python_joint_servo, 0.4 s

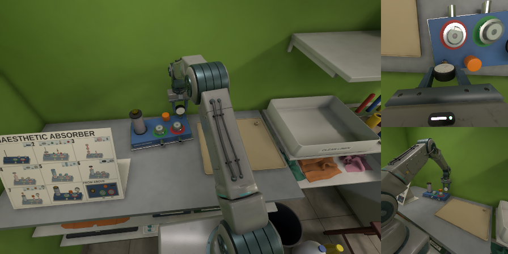R joints -7 51 1 68 -1 61 4, 696 91 110, 0 0 -100, -9 100 0, 51. Torso joints 592. Base. Camera 2 139 723, 67 -10 -73, -15 -99 0
arm.servo_j([-0.131, 0.890, 0.021, 1.193, -0.019, 1.057, 0.068])
arm.gripper.move(0.051)
torso.move(0.592)
base.move(0.000, 0.000, 0.000)

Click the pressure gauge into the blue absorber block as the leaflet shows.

arm.servo_j([-0.131, 0.901, 0.021, 1.192, -0.019, 1.049, 0.068])
arm.gripper.move(0.041)
